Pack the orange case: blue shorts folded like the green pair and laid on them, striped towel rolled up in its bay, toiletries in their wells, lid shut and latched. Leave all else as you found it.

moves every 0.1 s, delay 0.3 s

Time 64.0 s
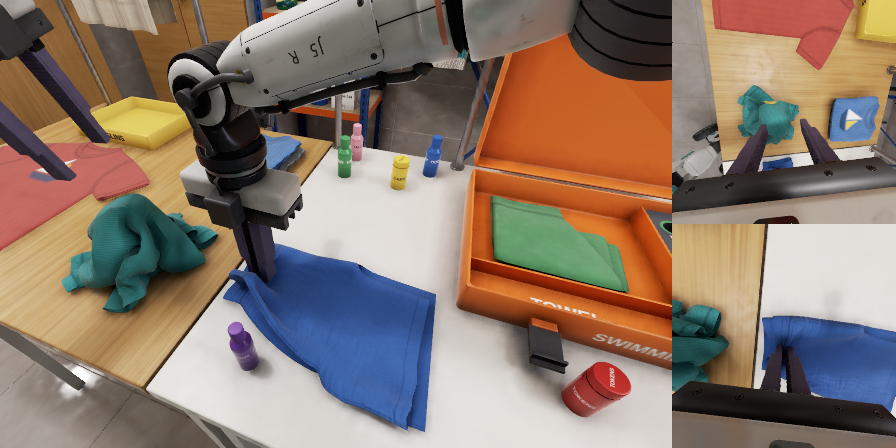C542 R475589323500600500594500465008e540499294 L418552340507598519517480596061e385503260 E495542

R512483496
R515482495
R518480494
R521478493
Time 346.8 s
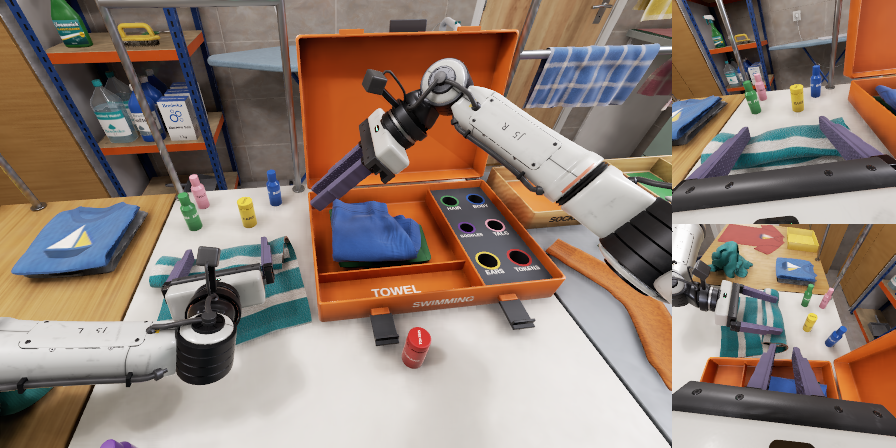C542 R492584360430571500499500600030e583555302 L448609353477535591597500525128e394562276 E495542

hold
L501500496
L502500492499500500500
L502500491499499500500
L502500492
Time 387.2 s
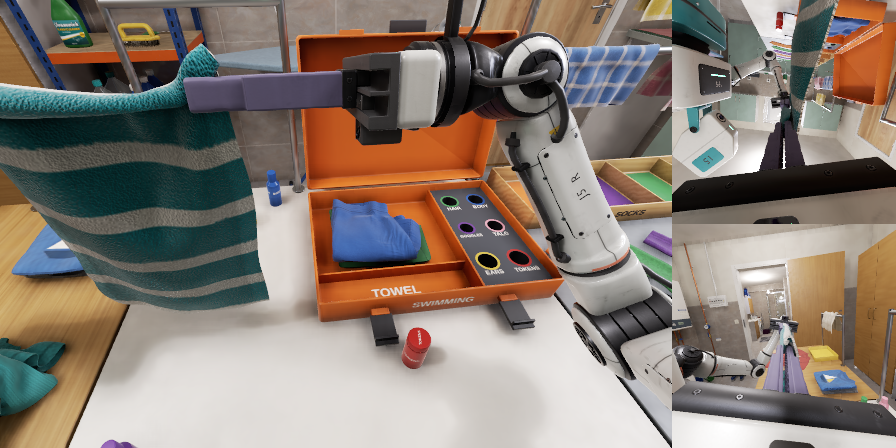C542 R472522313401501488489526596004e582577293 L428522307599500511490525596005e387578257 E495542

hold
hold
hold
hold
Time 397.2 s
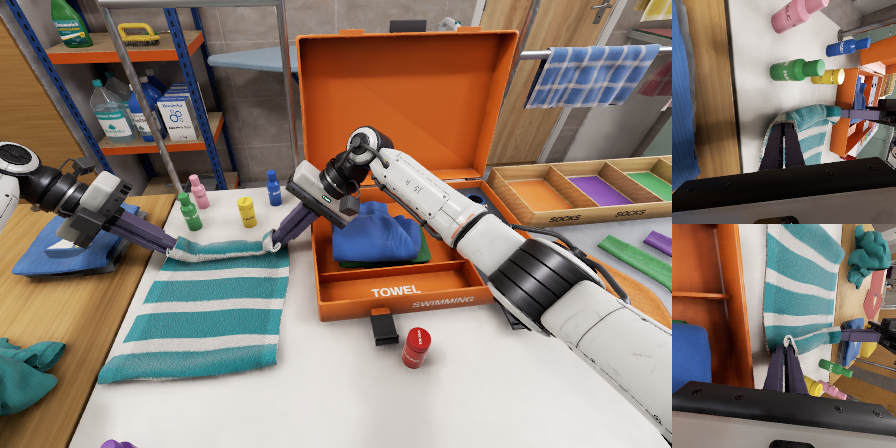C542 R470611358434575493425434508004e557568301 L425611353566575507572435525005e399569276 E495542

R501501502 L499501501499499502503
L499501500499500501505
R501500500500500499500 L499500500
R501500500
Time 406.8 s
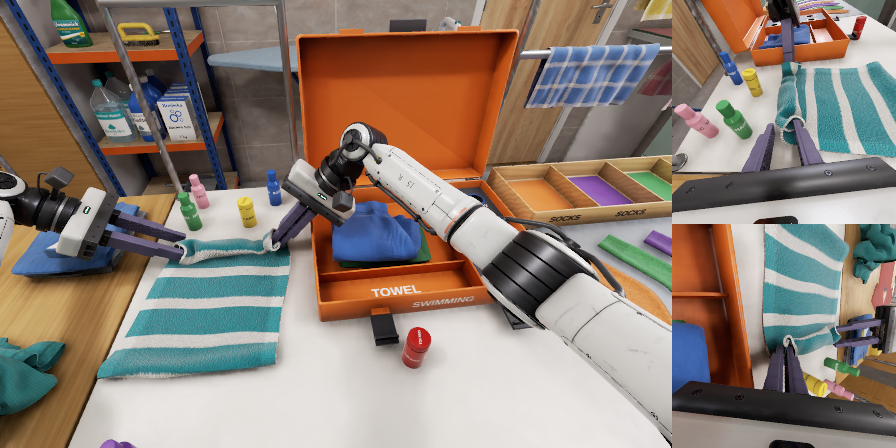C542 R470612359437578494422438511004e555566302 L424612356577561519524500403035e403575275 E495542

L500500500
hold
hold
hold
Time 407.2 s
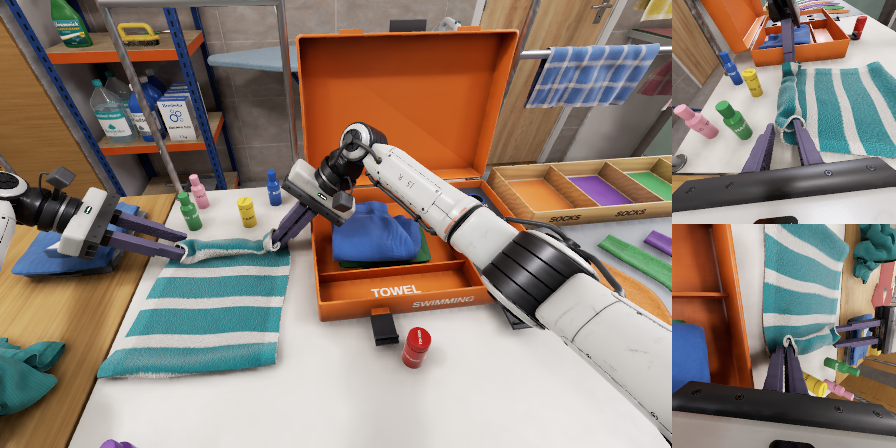C542 R470612359437578494422438511004e555566302 L425612357577561519524500403035e403575275 E495542

hold
L500500500500500500495
hold
L500500500500500500497
hold
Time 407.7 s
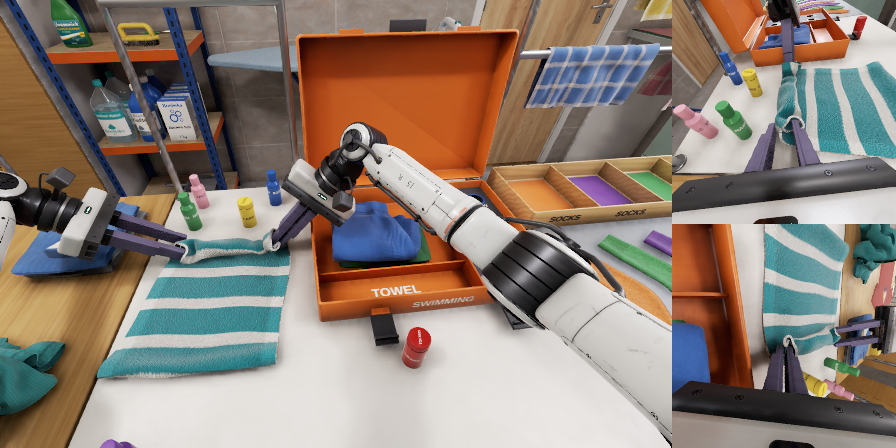C542 R470612359437578494422438511004e555566302 L425612357577561519524500403030e403575275 E495542

L501500500500500500497
hold
hold
L500500500
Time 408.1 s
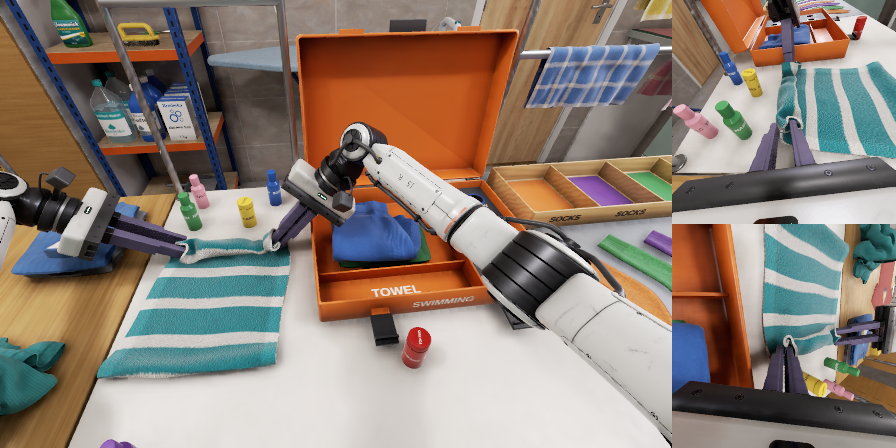C542 R470612359437578494422438511004e555566302 L425612357577561519524500403022e403575275 E495542

hold
hold
L500500500500500500494
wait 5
L500500500500500500497
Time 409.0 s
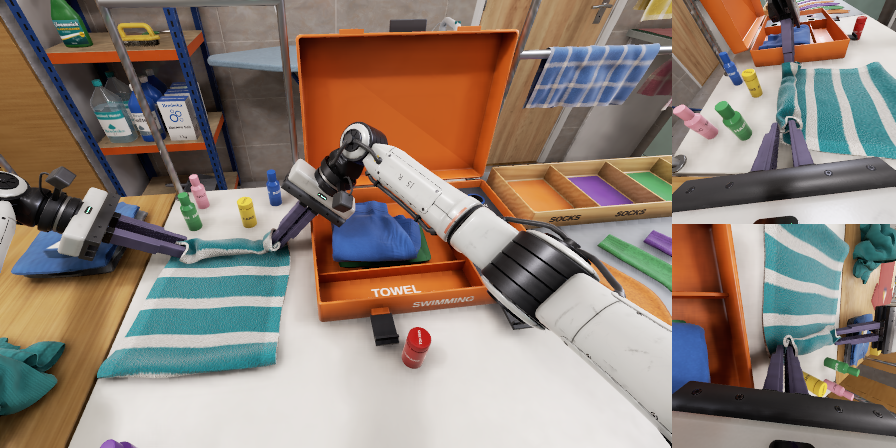C542 R470612359437578494422438511004e555566302 L425612357577561519524500403019e403575275 E495542

L500500500500500500497
hold
hold
L500500500500500500497
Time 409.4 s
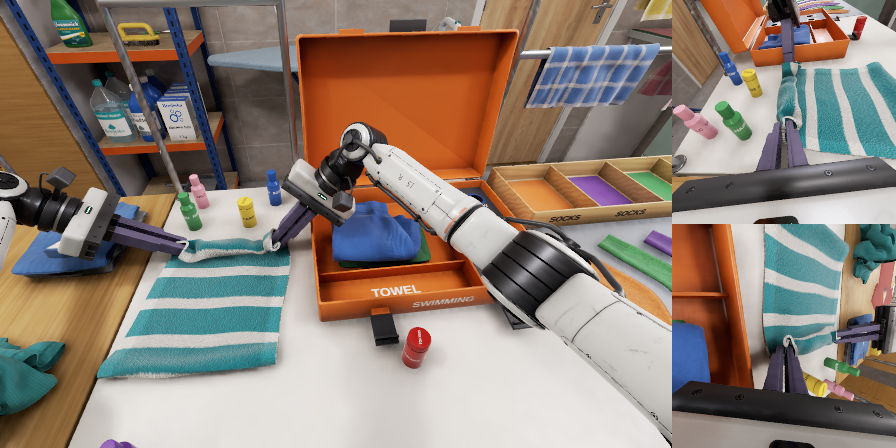C542 R470612359437578494422438511004e555566302 L425612357577561519524500403010e403575275 E495542

L500500500500500500497
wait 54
L497499500
L494499499
L493499499
L493499499
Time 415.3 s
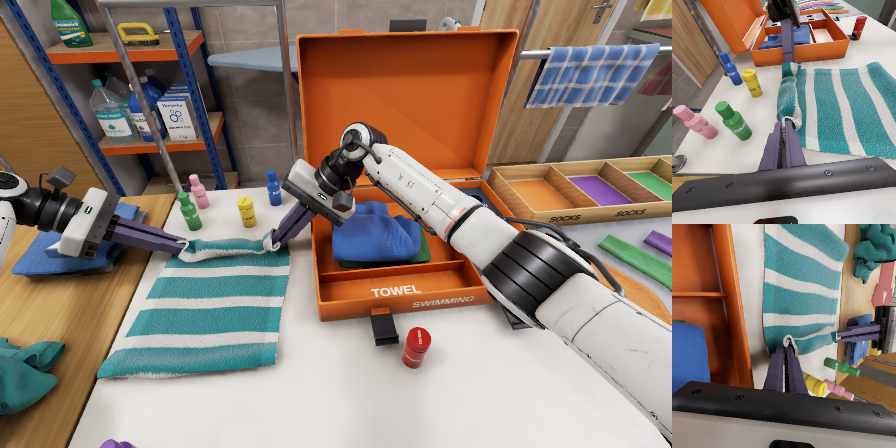C542 R470612359437578494422438511004e555566302 L425612357577561519524500403006e403575275 E495542

L494499499
R501500500 L495500500
L496500500
R501500500499500499508 L497500500
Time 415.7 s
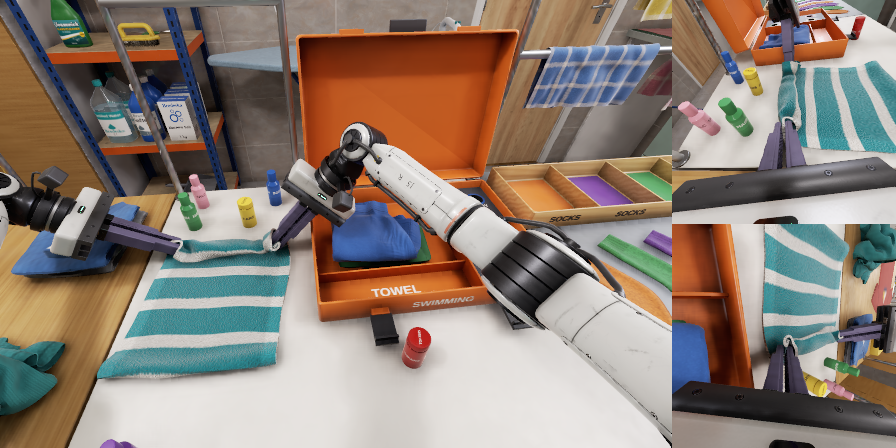C542 R470612359437578494422438511004e555566302 L422611356577561519524500403006e402574275 E495542

R500500500
R500500500500500500510 L499500500
R500500500501500500504
R500500500500500500505
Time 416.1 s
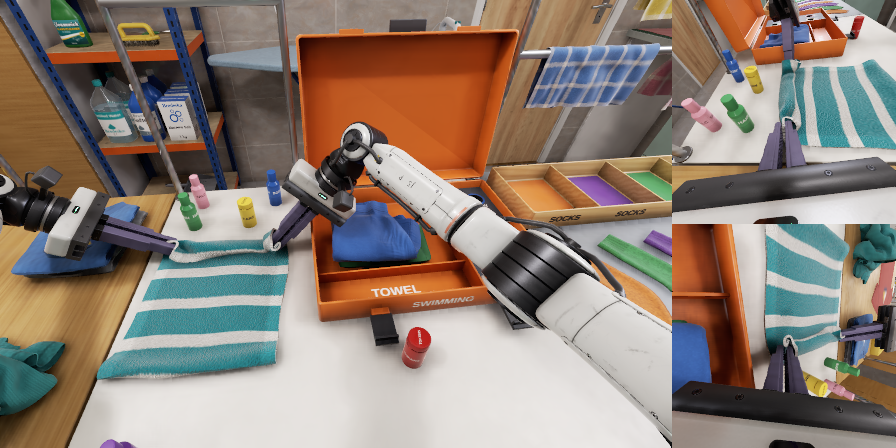C542 R471612359438578493422439512004e555566302 L420611356577561519524500403006e401572276 E495542

L499500500
hold
hold
R500500500500500500504
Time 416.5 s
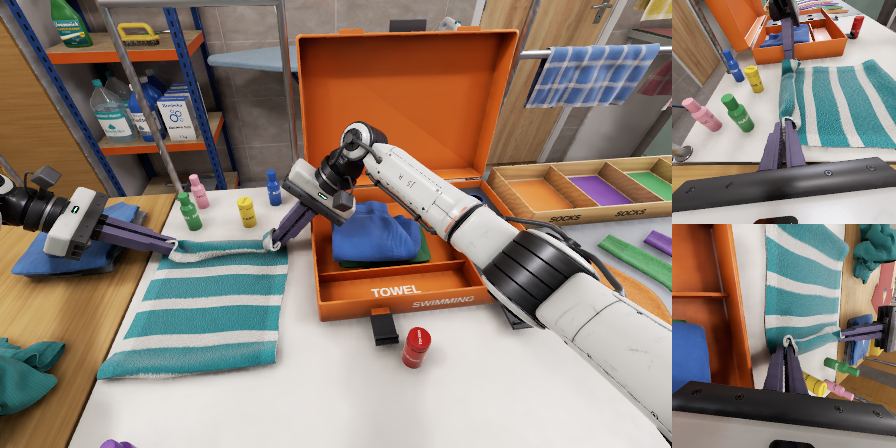C542 R470612359437578493422438511007e555566302 L420611356577561519524500403006e401572276 E495542

hold
hold
hold
hold
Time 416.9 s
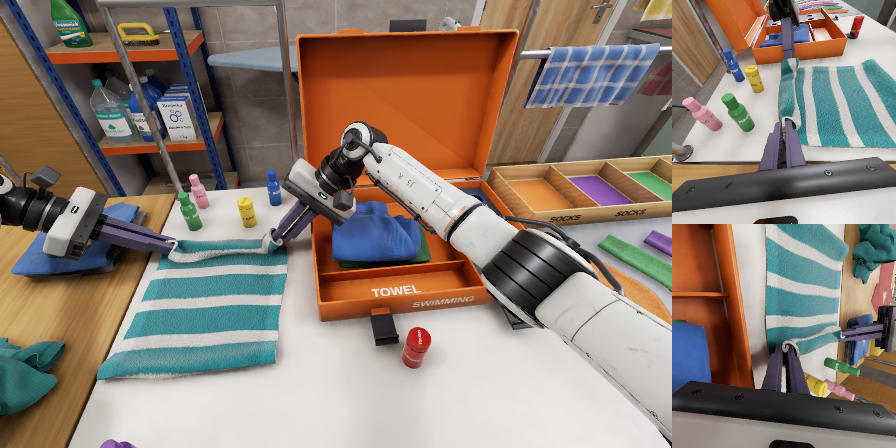C542 R471612359438578493422438511007e555565302 L420611356577561519524500403006e401572276 E495542

L499500500
R501499500 L498500499
R503497501 L497500499
R504496501 L497500500
R505495501 L497500500
R506494501 L497500500
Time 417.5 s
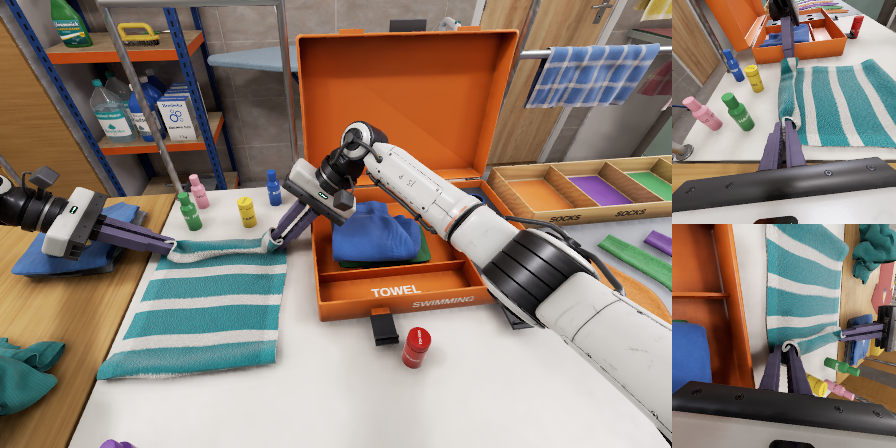C542 R471611359438578493422438511011e555565302 L419611356577561519524500403006e401572276 E495542

R506493500e504502499 L496500500
R507492500 L495500500
R508492501 L495500499
R508490501 L495500499
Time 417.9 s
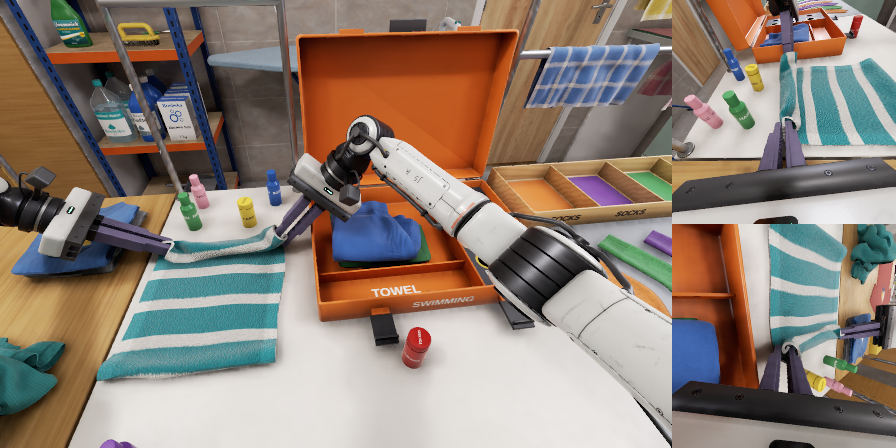C542 R473609360437578493422438512011e557565302 L418611356577561519523500403006e401571276 E495542

R509490501 L495500499
R509491501 L495500500
R505495500 L497500500
R502499500
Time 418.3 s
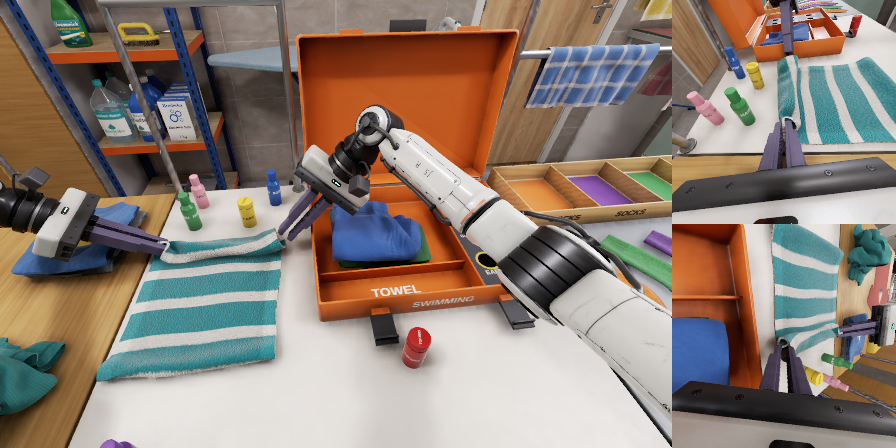C542 R477605360438578493422438512011e559565302 L416611355577561519524500403006e400569276 E495542

R500500500
hold
R500500500500501500500
R500500500495507499500
R500501501490513499503
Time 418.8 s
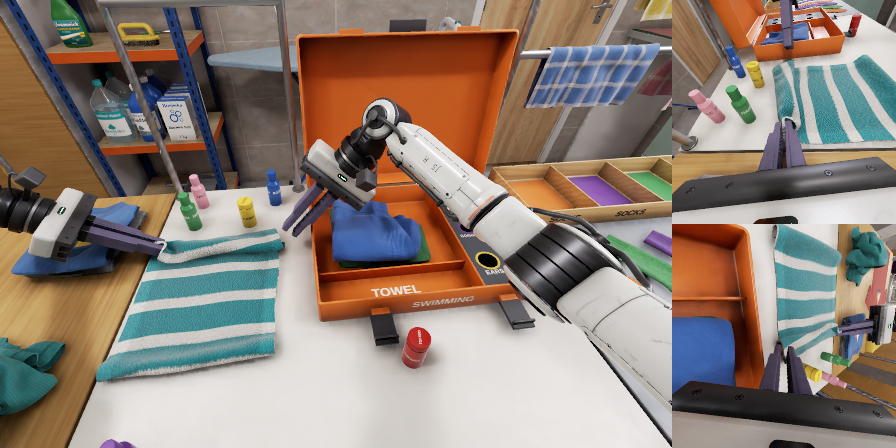C542 R479603360438578493422438512011e561564303 L415611355577561519524500403006e399568277 E495542

R499500501488515499500
R500500501487516499505
R500500501486518499500
R500501500484519498500
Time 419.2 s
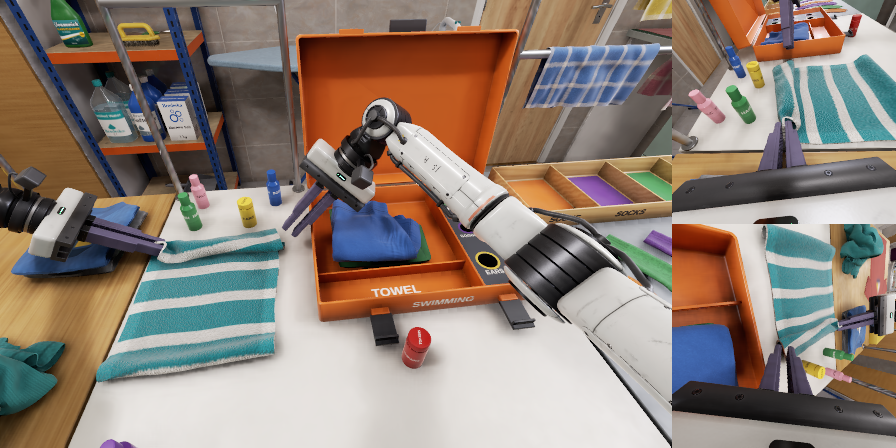C542 R479603360438578494423440524011e561564303 L415611355577561519524500403006e399568277 E495542

R500501500483521498500
R500500501482523498505
R501500502480525498500
R500500501478527498503
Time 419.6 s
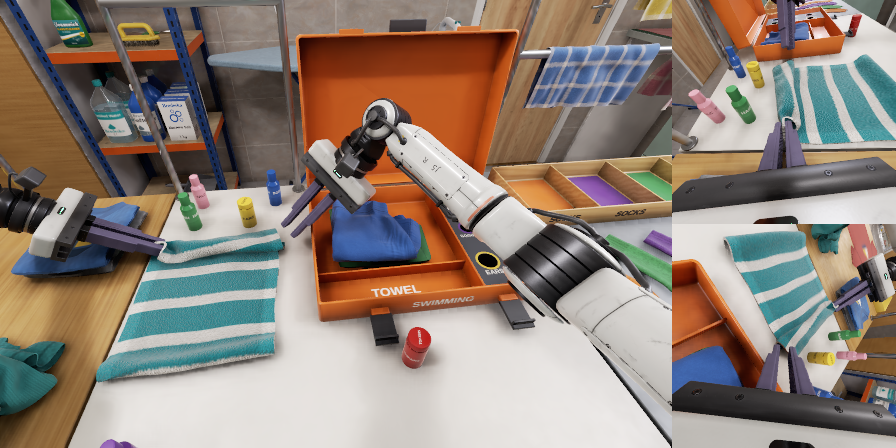C542 R479603361437578494432449552016e560564303 L415611355577561519524500403006e399568277 E495542

R499501501476529498500
R500501501475531498504e496504498
R500500502473534498500
R499501501471535498503
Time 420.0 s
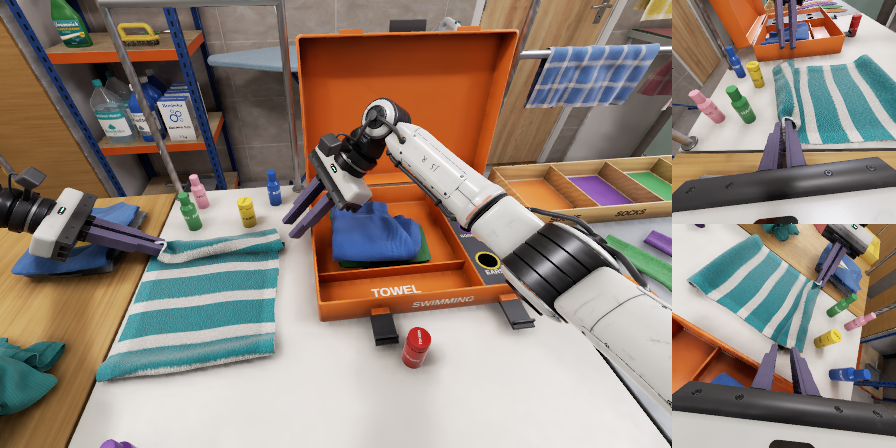C542 R479603361438578494461476589024e560564303 L415611355577561519524500403006e399568277 E495542

R500501501470536497500
R500501501470537497504
R500501502469538497500
R500501502469539498504
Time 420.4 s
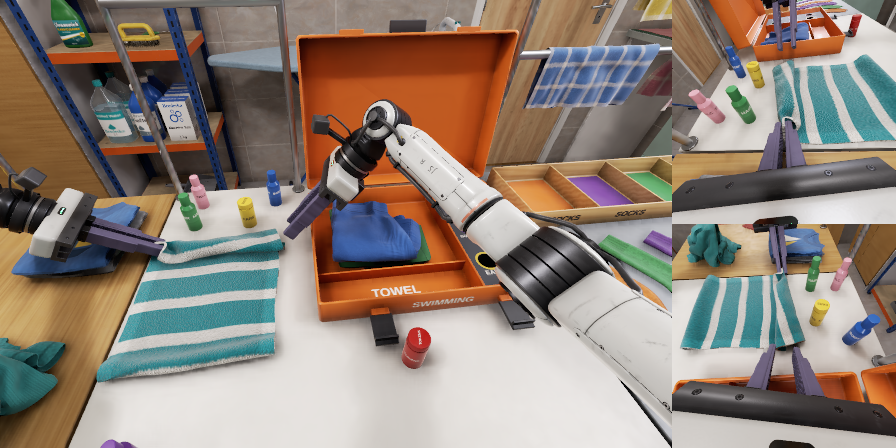C542 R479604362437577493511517598031e558565302 L415611355577561519524500403006e399568277 E495542

R500500502469538498500
R502503501468537497503
R503504500468537497500
R503505499469536497504e499507497
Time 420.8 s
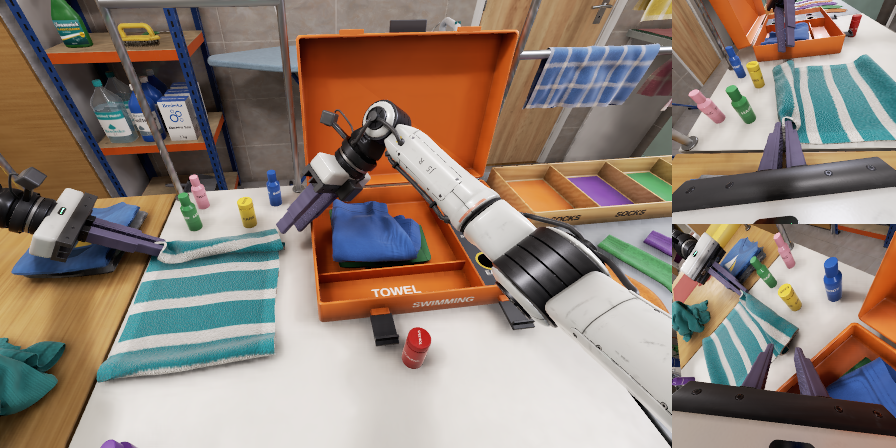C542 R478603362436576494560555558039e558566302 L415611355577561519524500403006e400568277 E495542

R502504499471534498500e498508497
R503506499472532498504
R503507499473530497500
R504507498475528497504
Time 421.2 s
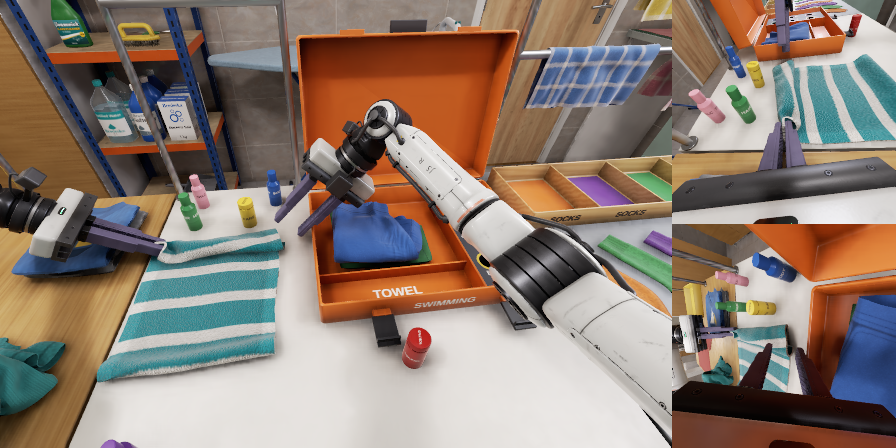C542 R478603364435576495576565489043e557566302 L415611355577561519524500403006e400568277 E495542

R503506499477526498500
R502505500479524499503
R501503500481522499500
R500500501483520499500
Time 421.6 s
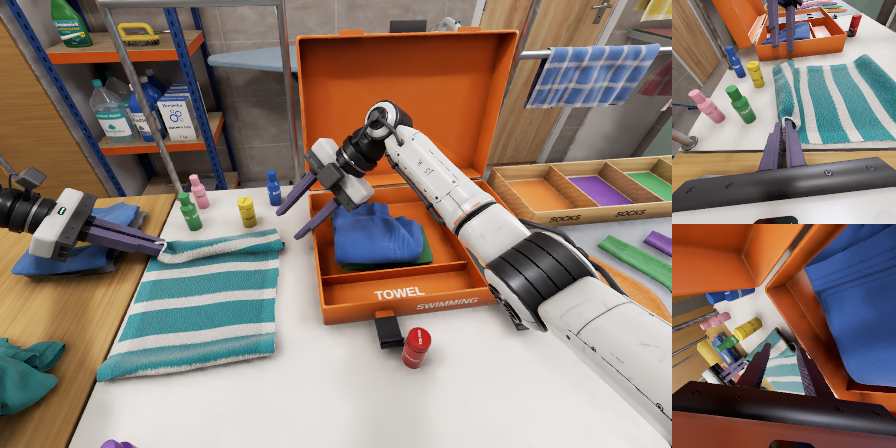C542 R478603364434575495559547434049e556567301 L415611355577561519524500403006e400568277 E495542

R500499501485517499500
R500500500486516499503
R500501501487516499500
R500501501489514499500
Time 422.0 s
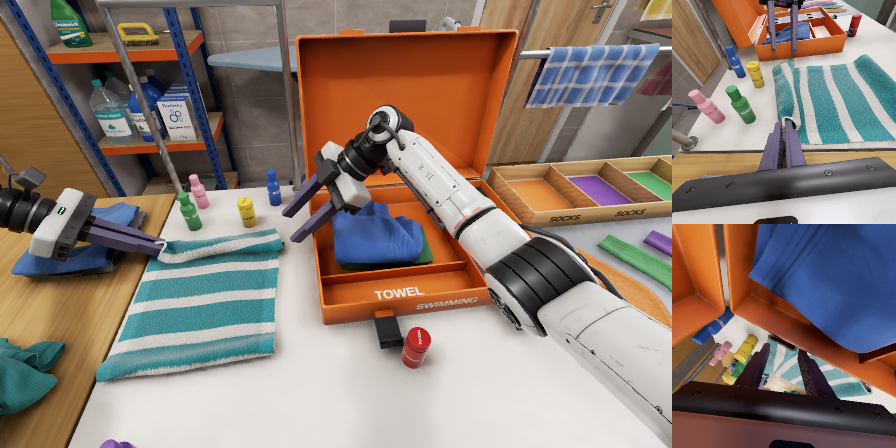C542 R478605364434575496535525410052e556568301 L415611355577561519524500403006e399568277 E495542

R500500500493508500500
hold
hold
R496500501500500500506
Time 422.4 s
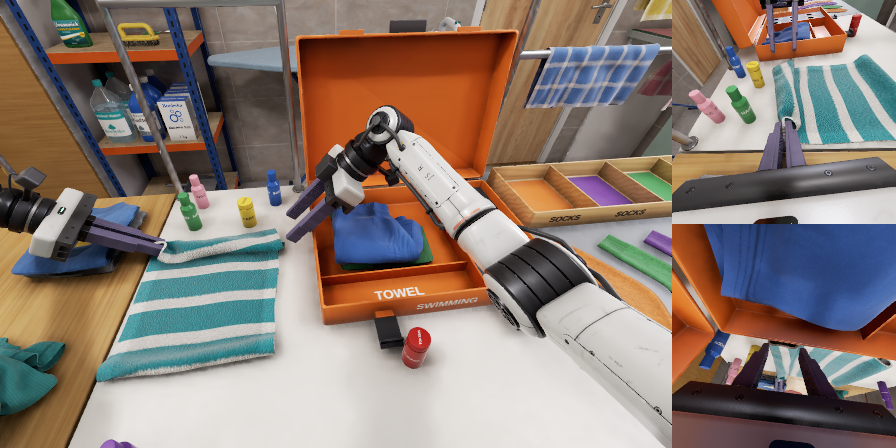C542 R478605364434575496508503400055e556568301 L415611355577561519524500403006e399568277 E495542

R492501501499501501513
R490501501498501502500
R491501501498501502519
R492501501499501501500
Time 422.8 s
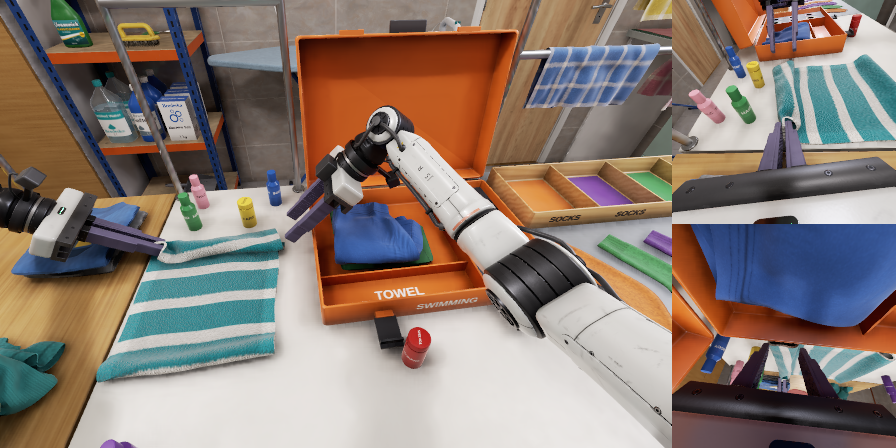C542 R478605364434575496506500400055e555568301 L415611355577561519524500403006e399568277 E495542

R492502501499501501506
R493502501499501502500
R493502500499501502500
R493504499499501501500
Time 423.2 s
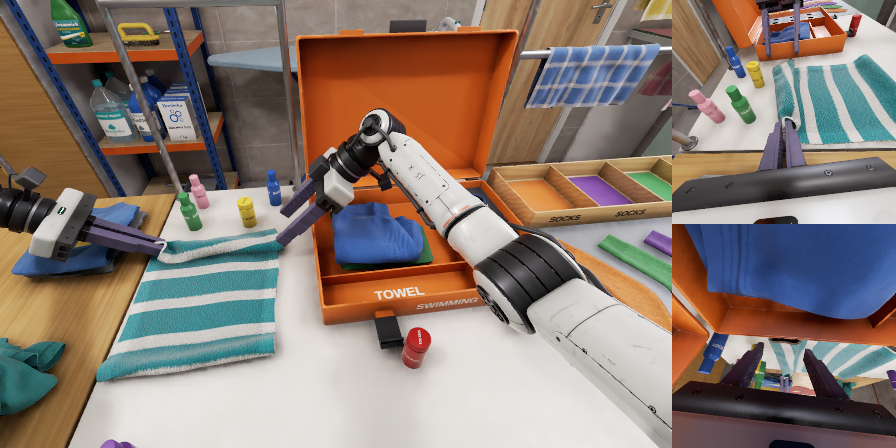C542 R474605365432573495504498400074e552567301 L415611355577561519524500403006e399568277 E495542

R493505499
R494507499
R494508500
R494508500
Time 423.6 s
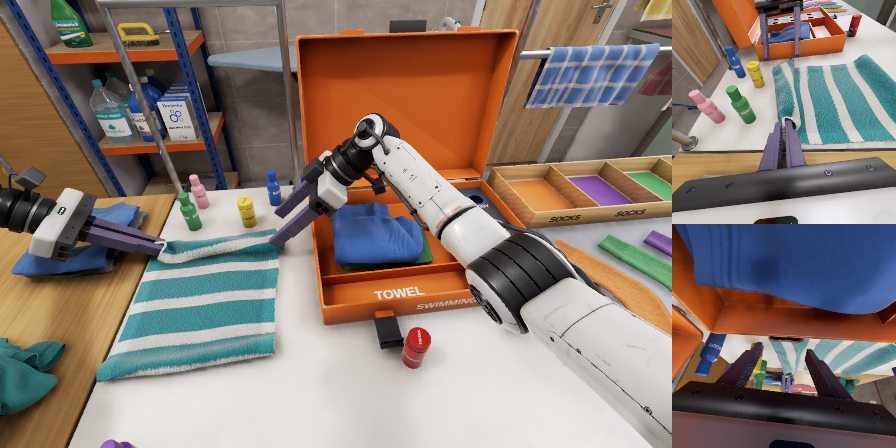C542 R471607365430571495503496400080e550566301 L415611355577561519524500403006e399568277 E495542

R494508499
R494508499
R496507500
R497504500
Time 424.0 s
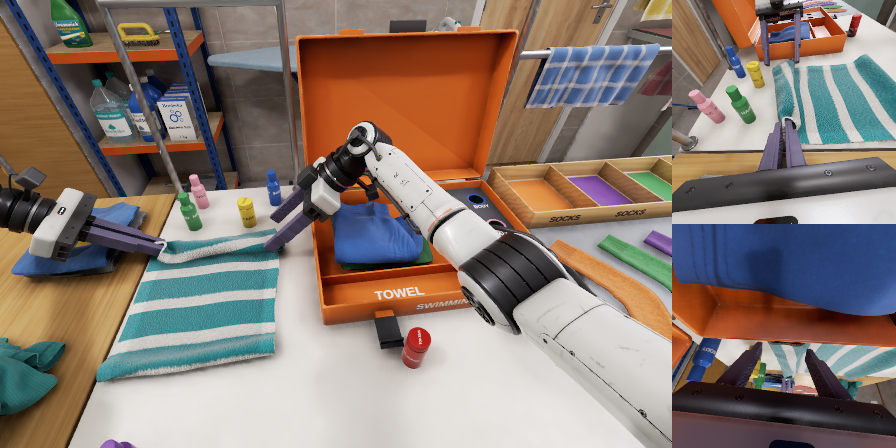C542 R468610365430571495503496400080e547566300 L415611355577561519524500403006e399568277 E495542

R498503500500500500496
hold
R499500501500500500491
hold
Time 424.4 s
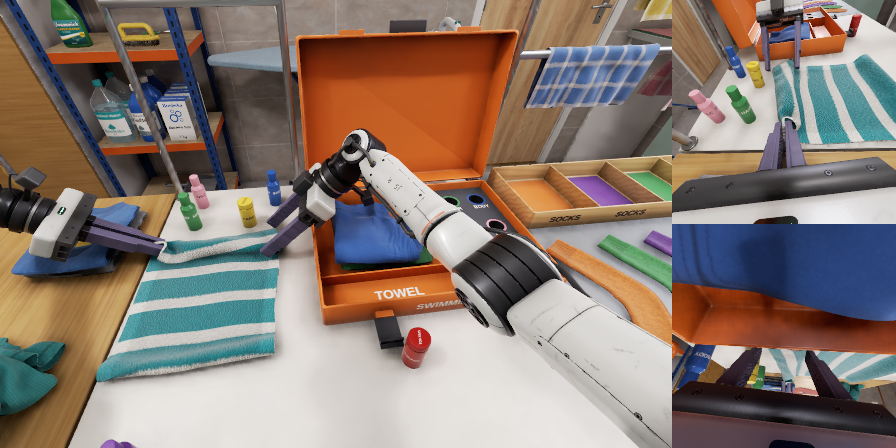C542 R466613364430571495503496400080e546566300 L415611355577561519524500403006e399568277 E495542

R500500501499500500493
R500500502
R500499502500501500497
R500500502
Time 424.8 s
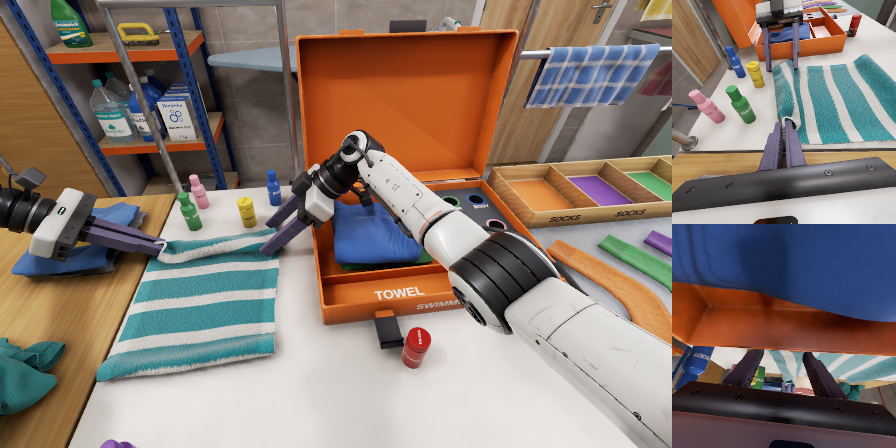C542 R465613365430571495503496400071e545565300 L415611355577561519524500403006e399568277 E495542

R500501502500500500495
hold
R500499501500500500496
hold
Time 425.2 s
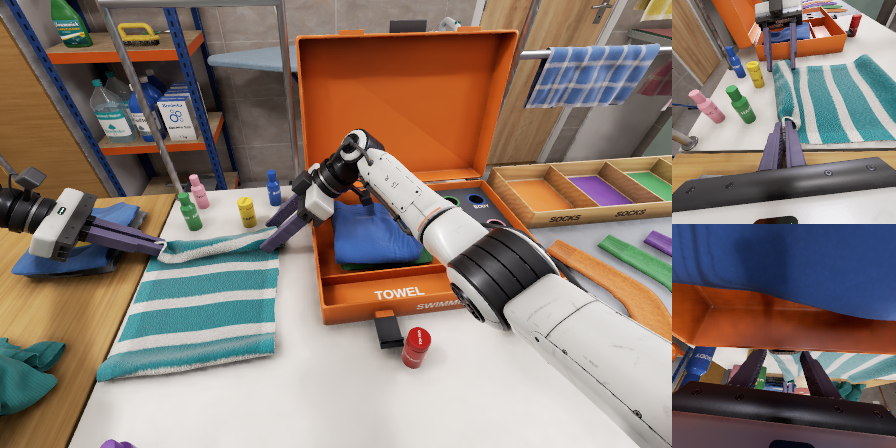C542 R465613365430571495502495400061e544564301 L415611355577561519524500403006e399568277 E495542

R500499501500501500496
R500500501500500500500
R500500500501499500496
R499499500501499500500
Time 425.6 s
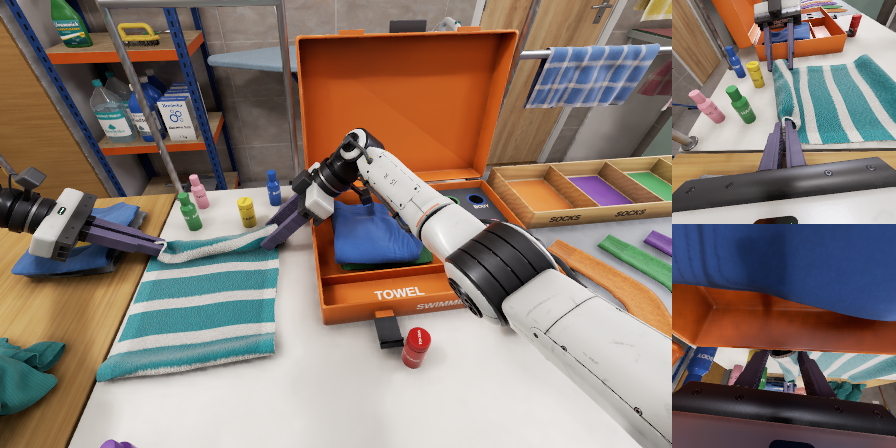C542 R465613366430571495503495400052e543562301 L415611355577561519524500403006e399568277 E495542

R501500500501499500497
R500499499501499500500
R501500499501499500496
R501499500501499500500
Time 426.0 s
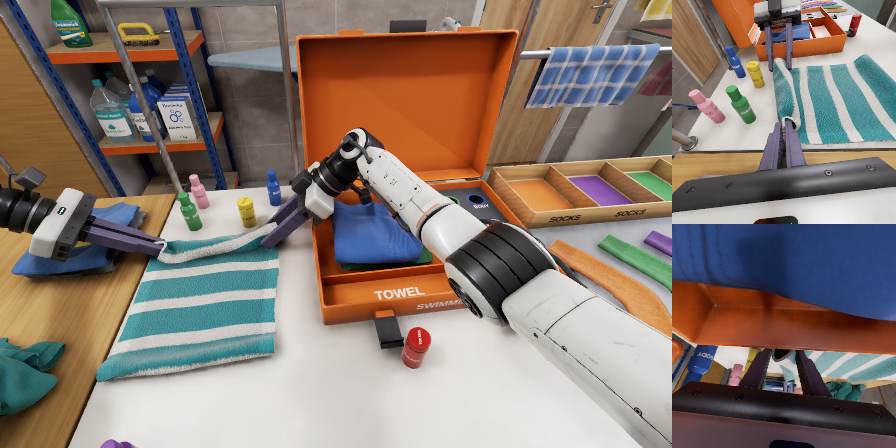C542 R465613366430571495503496400044e543562301 L415611355577561519524500403006e399568277 E495542

R501499499501499500496
R501499499501499500500
R501500499501499500497
R501499498501498500500
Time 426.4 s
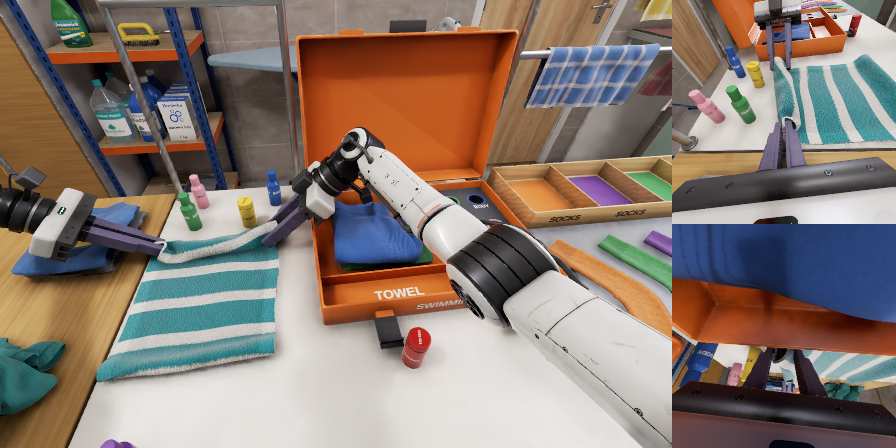C542 R466613366430571495504497400037e544563301 L415611355577561519524500403006e399568277 E495542

R501499498501498500495
R501499498501499500500
R501499498501499500500
hold
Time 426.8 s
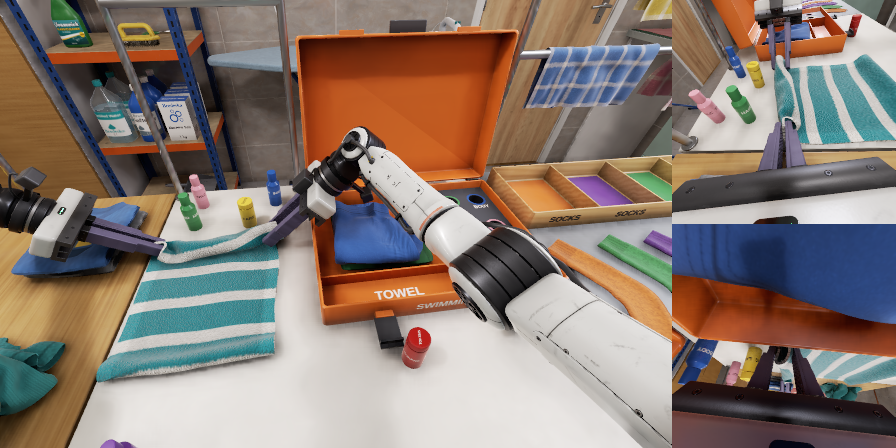C542 R466612365430572495507499400030e545564301 L415611355577561519524500403006e399568277 E495542

hold
hold
R501500500
R502500499500500500496
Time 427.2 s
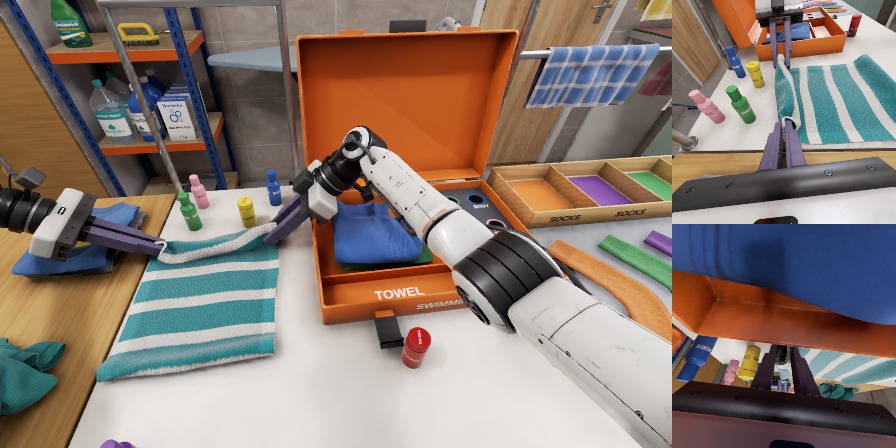C542 R466612365430572495508501400025e546565300 L415611355577561519524500403006e399568277 E495542

R503500499
R503500500
hold
hold
R500500499500500500497
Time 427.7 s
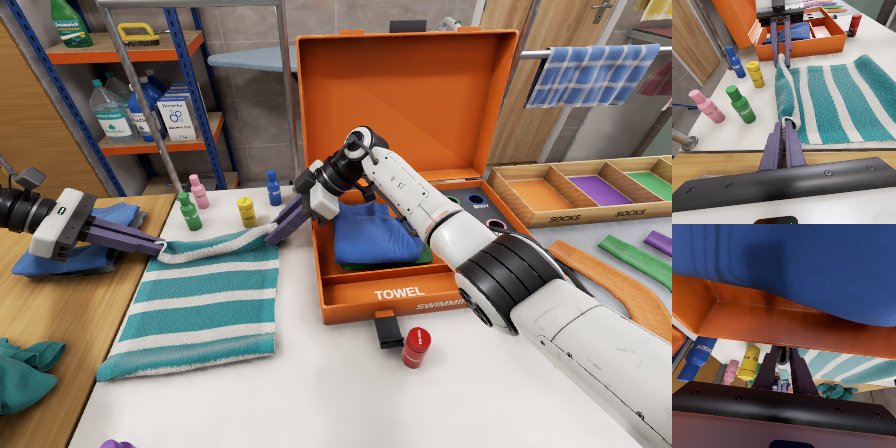C542 R467612364430572495508501400021e547566300 L415611355577561519524500403006e399568277 E495542

R500500499500500500508
hold
R501500500
R501500500500500500497
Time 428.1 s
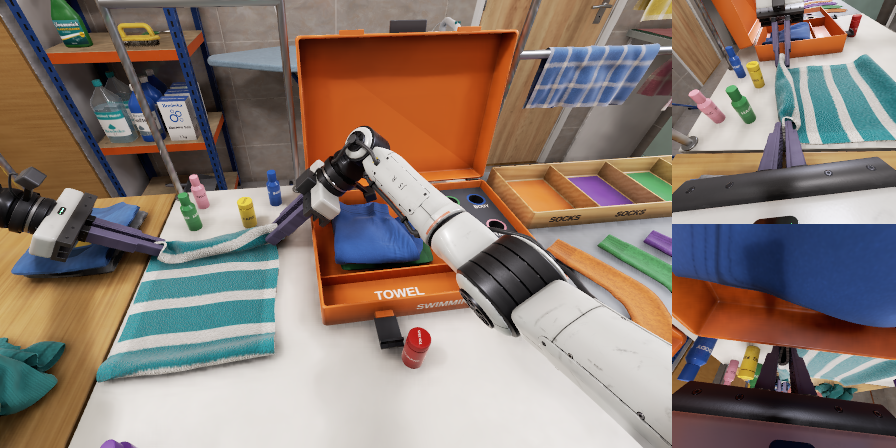C542 R467612364430572495508501400018e547567300 L415611355577561519524500403006e399568277 E495542

R500500500
R499500500500500500495
hold
hold
hold
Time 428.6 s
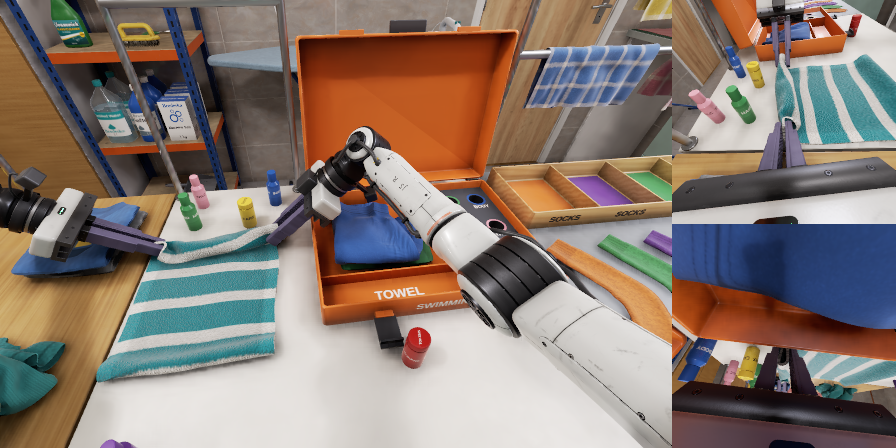C542 R468612364430572495508501400019e548567300 L415611355577561519524500403006e399568277 E495542

R500500500500500500497
hold
hold
hold
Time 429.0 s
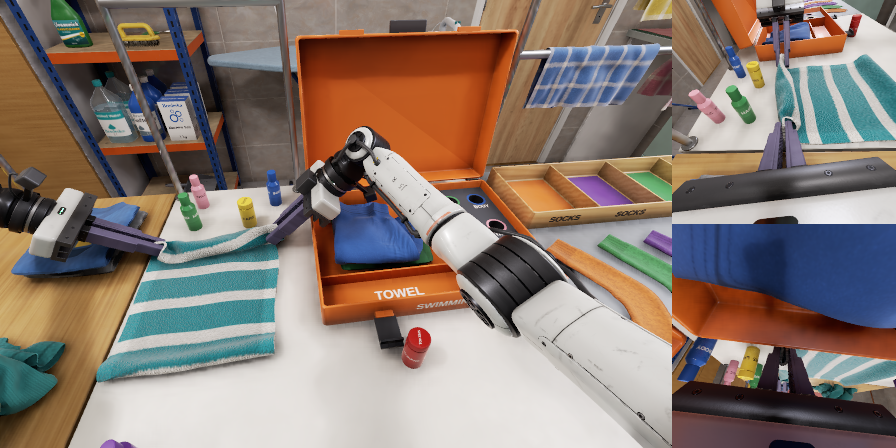C542 R468612364430572495508501400012e547567300 L415611355577561519524500403006e399568277 E495542

R500500499500500500496
hold
hold
hold
R501500500500500500497
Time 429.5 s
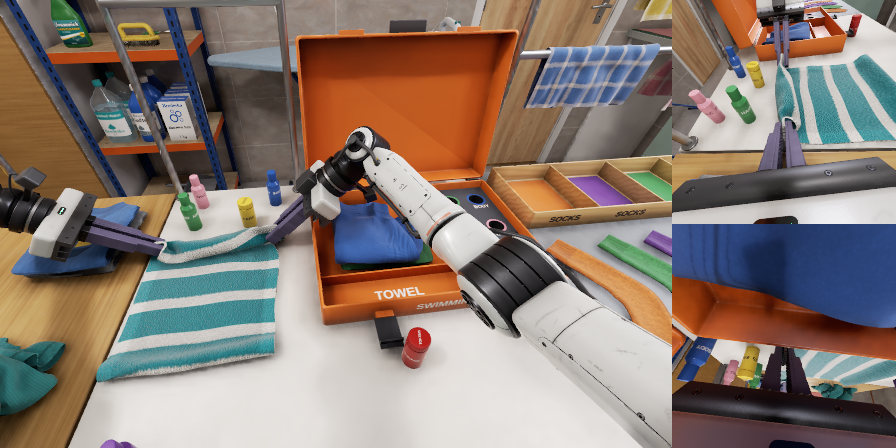C542 R468612364430572495508501400009e548567300 L415611355577561519524500403006e399568277 E495542

hold
R500500500
hold
hold
hold
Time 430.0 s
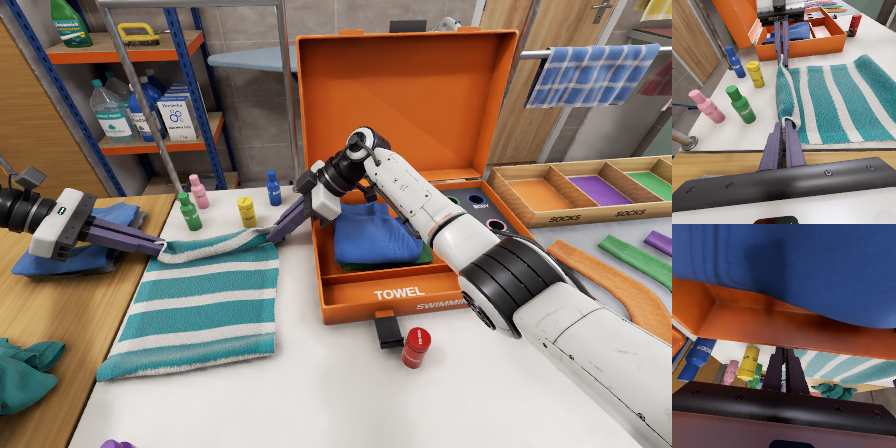C542 R468612364430572495508501400007e548567300 L415611355577561519524500403006e399568277 E495542

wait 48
R500497500501499502500 L500497500501500499500
R501494499501499503500 L501494500502500498500
R501491499502499503500e503507497 L501492499502501498500
R501489499502499504500e504508497 L501490499502501498500
R501489498502498504500 L501489499502500497500
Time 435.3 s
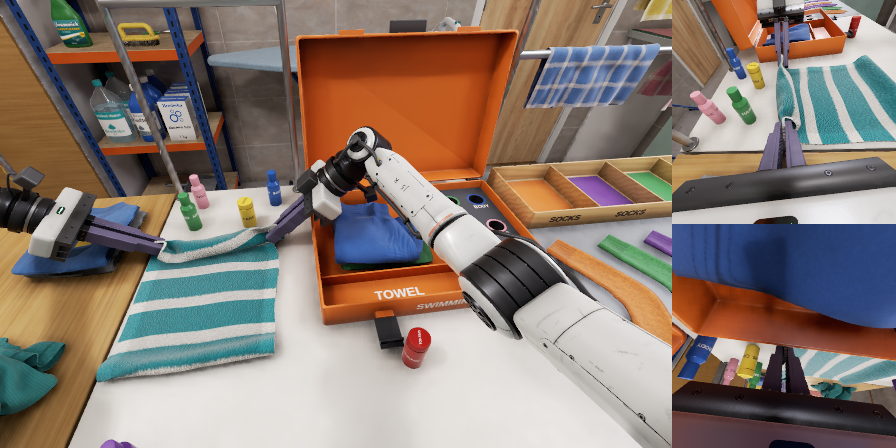C542 R468611364430571495509501400007e548568300 L415611355577561519524501403006e399568277 E495542

R501488498502498503500 L501488498502500497500
R500486497501499503500 L501487498502501498500
R501485496502498504500 L501485498503501497500e495501494
R501483496505497507500 L502482497506502496500
